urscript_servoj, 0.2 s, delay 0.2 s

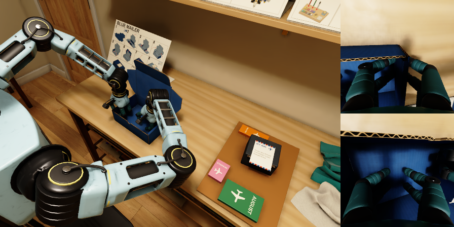R joints 64 29 -75 86 -100 73 143, 499 -28 25, 0 37 -93, 1 93 37, 26, tips 19 -22 131, 19 21 131, -19 21 131, -19 -22 131. L joints 110 15 -133 93 -74 63 155, 468 113 30, 0 16 -99, 2 99 16, 7, tips 19 14 128, 19 -9 126, -19 -9 126, -19 14 128. Torso joints 656. Base. Camera 66 -497 743, 55 42 -72, 62 -79 2
servoj([1.1128, 0.5014, -1.3045, 1.5075, -1.7430, 1.2680, 2.4934]) # right
rq_move(195) # right
set_thumb([0.019, -0.022, 0.131]) # right
set_index([0.019, 0.021, 0.131]) # right
set_middle([-0.019, 0.021, 0.131]) # right
set_ring([-0.019, -0.022, 0.131]) # right
servoj([1.9170, 0.2685, -2.3133, 1.6244, -1.2846, 1.0916, 2.7047]) # left
rq_move(240) # left
set_thumb([0.019, 0.014, 0.128]) # left
set_index([0.019, -0.009, 0.126]) # left
set_middle([-0.019, -0.009, 0.126]) # left
set_ring([-0.019, 0.014, 0.128]) # left
set_torso([0.656])
set_base([0.000, 0.000, 0.0000])

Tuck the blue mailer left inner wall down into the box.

servoj([1.0932, 0.4997, -1.3108, 1.4888, -1.7467, 1.2457, 2.4708]) # right
rq_move(165) # right
set_thumb([0.019, -0.036, 0.133]) # right
set_ring([-0.019, -0.035, 0.134]) # right
servoj([1.9128, 0.3719, -2.2972, 1.6651, -1.2774, 1.0258, 2.6433]) # left
rq_move(255) # left
set_thumb([0.019, 0.005, 0.126]) # left
set_index([0.019, -0.002, 0.125]) # left
set_middle([-0.019, -0.001, 0.124]) # left
set_ring([-0.019, -0.002, 0.122]) # left
set_torso([0.655])
set_base([0.000, 0.000, -0.0001])
